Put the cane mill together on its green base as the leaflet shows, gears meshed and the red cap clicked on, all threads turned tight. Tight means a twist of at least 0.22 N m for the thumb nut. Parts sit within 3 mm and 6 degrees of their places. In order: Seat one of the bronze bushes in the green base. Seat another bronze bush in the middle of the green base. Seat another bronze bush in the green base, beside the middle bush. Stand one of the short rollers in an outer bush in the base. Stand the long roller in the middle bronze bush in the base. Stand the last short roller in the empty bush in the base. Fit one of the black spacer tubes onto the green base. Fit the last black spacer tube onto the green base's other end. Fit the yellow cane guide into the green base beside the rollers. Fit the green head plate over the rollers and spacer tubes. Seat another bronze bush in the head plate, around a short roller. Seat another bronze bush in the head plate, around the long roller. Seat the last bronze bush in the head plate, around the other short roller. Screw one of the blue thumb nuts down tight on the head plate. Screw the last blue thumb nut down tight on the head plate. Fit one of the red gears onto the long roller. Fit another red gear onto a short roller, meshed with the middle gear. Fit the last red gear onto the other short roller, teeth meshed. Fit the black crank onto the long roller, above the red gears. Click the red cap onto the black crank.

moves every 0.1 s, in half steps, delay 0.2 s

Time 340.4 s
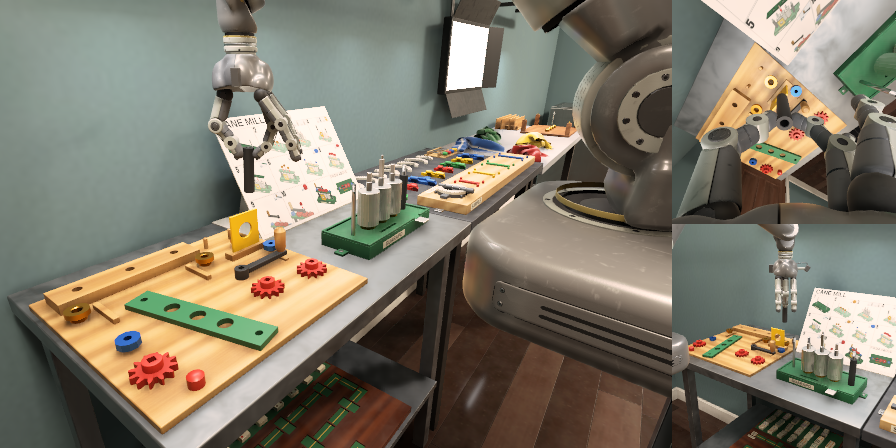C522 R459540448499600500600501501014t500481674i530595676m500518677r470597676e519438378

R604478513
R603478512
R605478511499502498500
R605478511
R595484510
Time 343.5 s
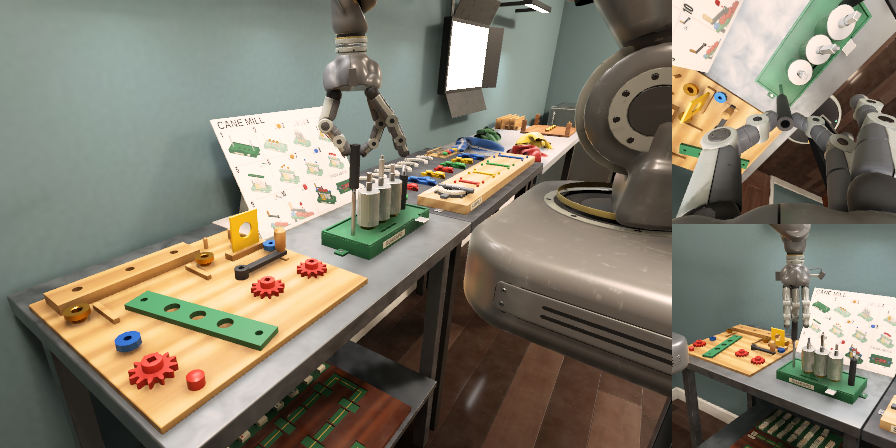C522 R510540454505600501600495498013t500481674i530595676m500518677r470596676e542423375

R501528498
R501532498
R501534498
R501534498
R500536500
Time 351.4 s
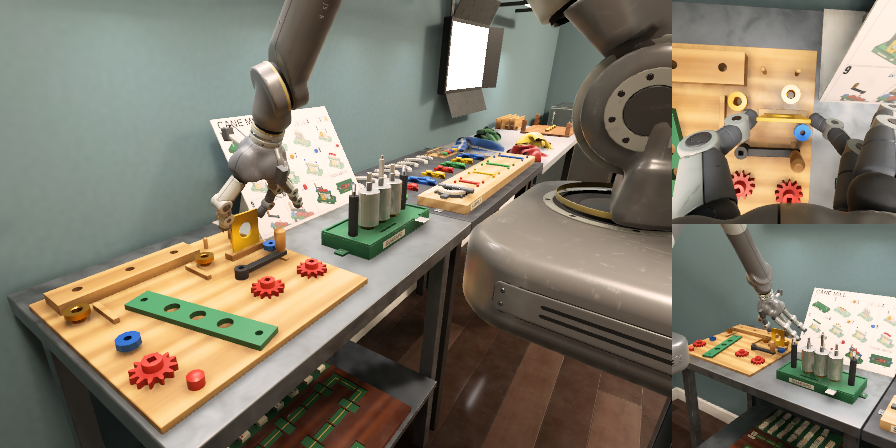C522 R454573440467591525560500580068t500453676i530622660m500544678r470624657e526434382

Rt500509499i500499500m500485498r500495504
Rt500516498i500496503m500475495r500493506
Rt500518497i500493506m500473494r500492506
Rt500520496i500494505m500472493r500492506
Ri500495503r500492506
Ri500496503r500492505
Ri500498501m500471493r500492505
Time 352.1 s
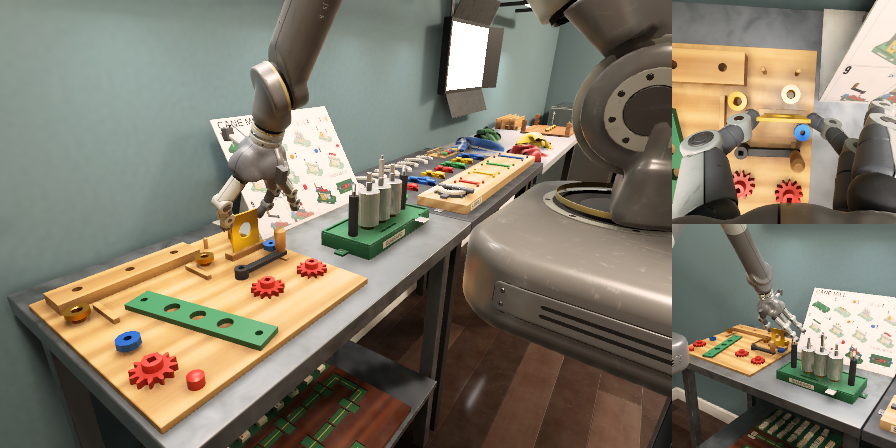C522 R454573440467591525560500580064t500455676i530614666m500542678r470617663e526434382

Ri500501499r500492505
Ri500504497r500505497
Ri500508495r500510493
Ri500509494r500510493
Rr500510493
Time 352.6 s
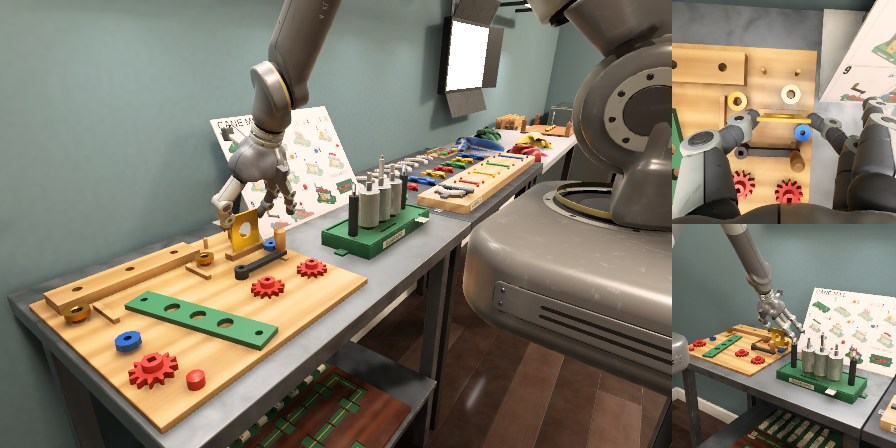C522 R454573440467591525560500580064t500455676i530609670m500542678r470606670e526434382

Ri500504497r500507495
Ri500504497r500506495
Ri500504497r500506495
hold
hold
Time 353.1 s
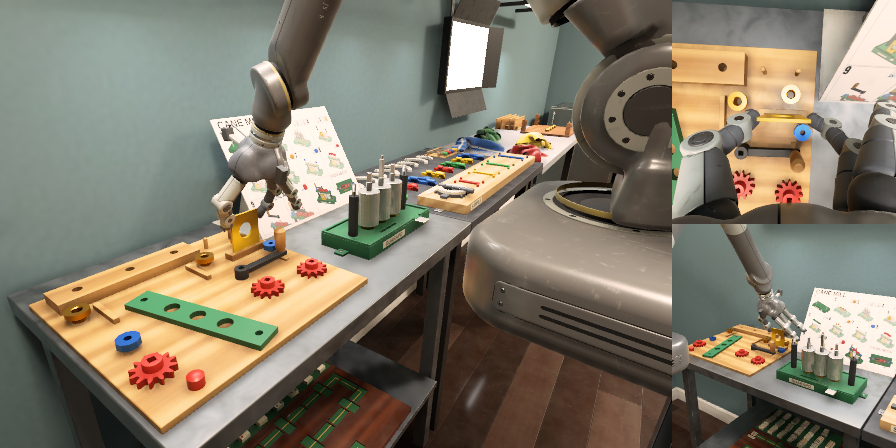C522 R454573440467591525560500580064t500455676i530618663m500542678r470621660e526434382

hold
R500490500
R500476500
R502456501
R504438501
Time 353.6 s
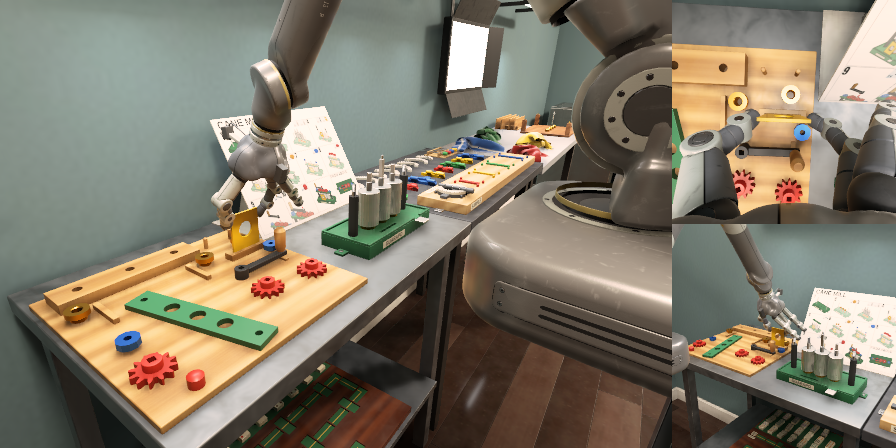C522 R454571440467591525560500580064t500455676i530620662m500542678r470626656e526434382

R508416500e545466471
R515402500
R531400500
R546408500
R564424501
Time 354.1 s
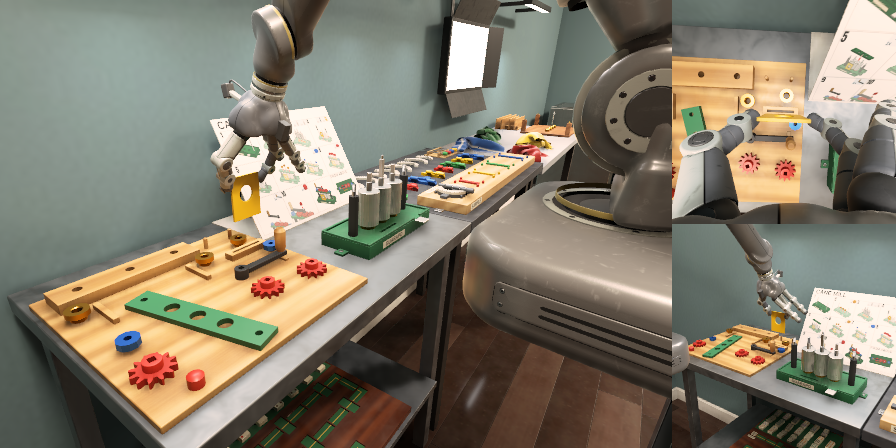C522 R457550440466591525560500580064t500455676i530620662m500542678r470626656e536425374

R582442502
R595466502
R601486501
R606506501
R606516501
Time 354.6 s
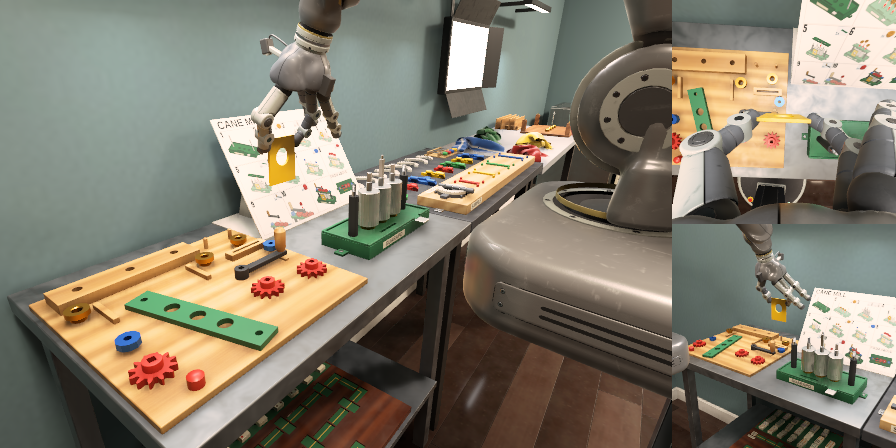C522 R475534440466591526560500580064t500455676i530620662m500542678r470626656e556417364

R603520502
R603522504
R604524508
R602522514
R599522524
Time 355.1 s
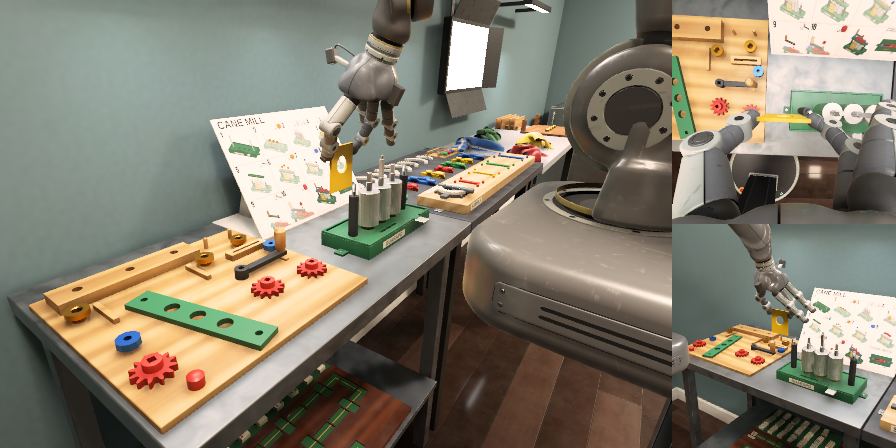C522 R507539441466591525560500580064t500455676i530620662m500542678r470626656e569414358

R592522536
R568522561
R543526583
R521546581
R507566564
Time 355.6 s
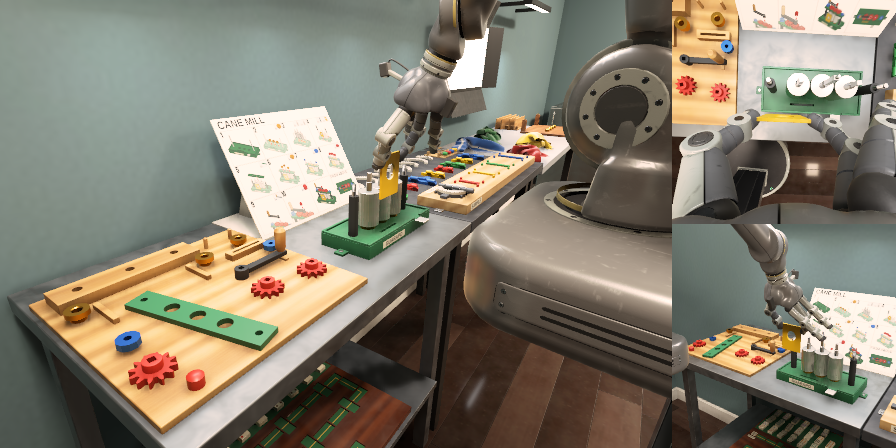C522 R530544452466591525560501580064t500455676i530620662m500542678r470626656e570414362

R502572538
R500566516
R499546504
R501528498
R501514498
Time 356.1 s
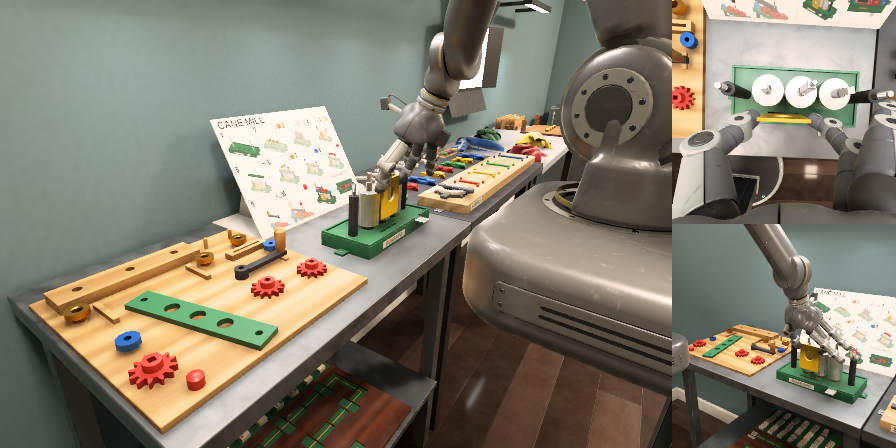C522 R532562464467591524560501580064t500455676i530620662m500542678r470626656e561421384

R498508499
hold
R500502500
R500502500
hold
